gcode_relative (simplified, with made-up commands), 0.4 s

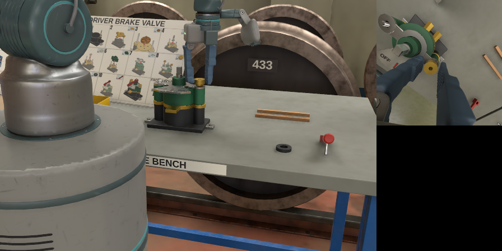R 454 -279 987, 0 0 -100, 27 -96 0, 35. Camera -670 -273 1251, 94 3 -33, 4 -100 1

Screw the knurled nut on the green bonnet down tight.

G91 G1 X10.3 Y11.4 Z0.2 A-0.3 B0.1 C50.1 S34.7
